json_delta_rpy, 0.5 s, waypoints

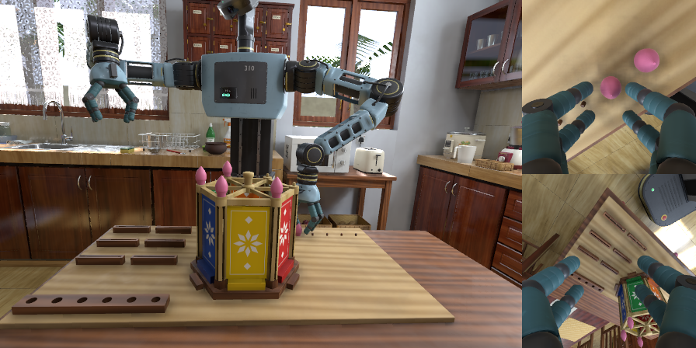R 444 -257 343, 10 14 -99, -82 57 0, 60, tips 19 -38 131, 19 38 131, -19 38 131, -19 -38 131. L 306 260 36, 6 -3 -100, -42 -91 0, 33, tips 18 25 131, 19 -25 131, -19 -24 131, -19 24 131. Base. Camera 1070 273 347, -96 -18 -20, -20 98 4

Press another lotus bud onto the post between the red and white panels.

{"right": {"position": {"x": -0.2, "y": 0.0, "z": 0.0}, "thumb": {"thumb_x": 0.1, "thumb_y": -0.6, "thumb_z": -0.1}, "index": {"index_x": 0.0, "index_y": 0.8, "index_z": -0.2}, "middle": {"middle_x": 0.0, "middle_y": 0.9, "middle_z": -0.2}, "ring": {"ring_x": 0.0, "ring_y": -0.8, "ring_z": -0.2}}, "left": {"position": {"x": 0.1, "y": -1.4, "z": -0.8}, "grip": 0.14, "thumb": {"thumb_x": 0.0, "thumb_y": -6.5, "thumb_z": 0.0}, "index": {"index_x": 0.0, "index_y": 8.0, "index_z": -0.5}, "middle": {"middle_x": 0.0, "middle_y": 7.5, "middle_z": -0.5}, "ring": {"ring_x": 0.0, "ring_y": -7.5, "ring_z": -0.5}}, "base": {"forward": -0.1, "left": -0.2, "turn_left": 0.0}}
